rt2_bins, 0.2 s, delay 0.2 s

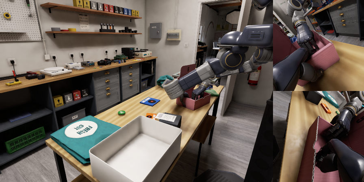R 415 -65 817, 1 0 -100, 20 98 0, 0, tips 13 41 123, 22 50 125, 4 49 125, -12 51 121, -28 53 109. L 430 68 829, -18 -20 -96, 5 98 -21, 9, tips 17 -40 124, 21 -65 125, 4 -63 124, -13 -62 121, -28 -64 109. Base. Camera -311 983 1336, 80 -50 -33, -53 -85 -1

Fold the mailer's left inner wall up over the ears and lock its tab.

0 128 128 129 128 128 128 254 128 128 128 128 127 128 128 128 128 128 128 128 128 128 128 128 128 130 128 128 128 177 127 133 128 128 128 128 128 127 128 128 127 128 128 127 128 128 128 128
